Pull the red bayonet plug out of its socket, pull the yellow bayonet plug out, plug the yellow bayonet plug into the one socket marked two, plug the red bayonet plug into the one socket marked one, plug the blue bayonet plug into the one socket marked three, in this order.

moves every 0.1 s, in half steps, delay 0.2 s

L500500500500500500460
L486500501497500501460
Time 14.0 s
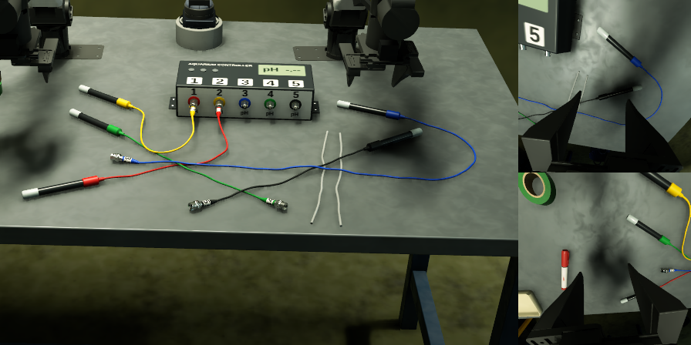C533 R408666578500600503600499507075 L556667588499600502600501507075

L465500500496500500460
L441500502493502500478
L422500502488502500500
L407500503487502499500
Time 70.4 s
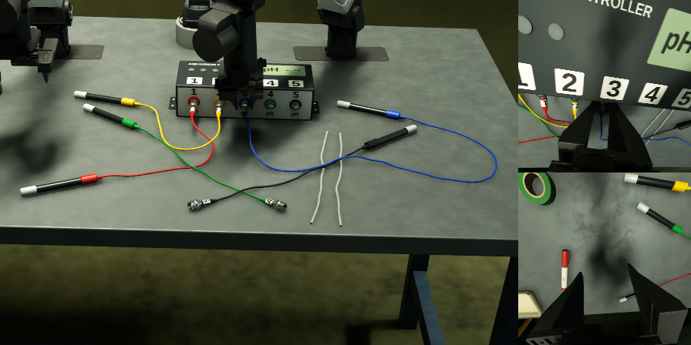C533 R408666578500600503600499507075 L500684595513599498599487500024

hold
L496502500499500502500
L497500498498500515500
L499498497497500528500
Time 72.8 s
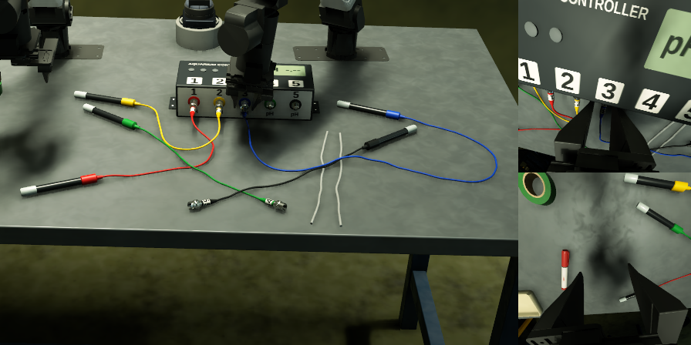C533 R408666578500600503600499507075 L500684595493600497600507500029

L502502501500500465500
L500500500499500467471
L500500500500500477500
hold
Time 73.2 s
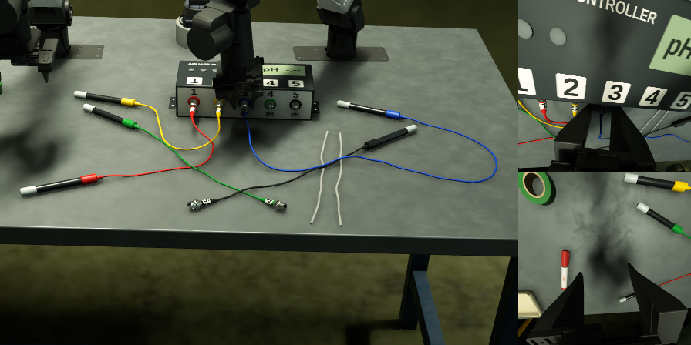C533 R408666578500600503600499507075 L500684595517598497599483500016

hold
L496502500498500503500
L498500496500500516500
L498498496498500531500
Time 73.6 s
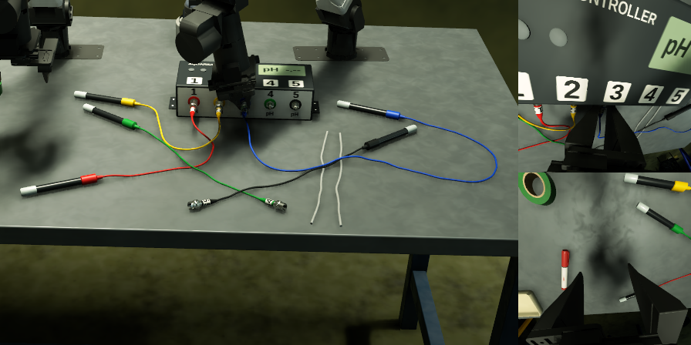C533 R408666578500600503600499507075 L500684595521598497598479501013

L498498496497500540500
L498498496497502540500
L498498496498502538500
L498498496498502538500
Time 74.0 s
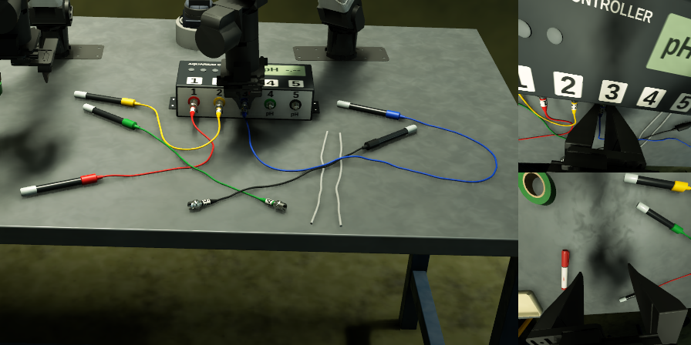C533 R408666578500600503600499507075 L500683594498600496600502501013

L498496496497500540500
L498496496497500540500
L498496496497502540500
L498496496497502540500
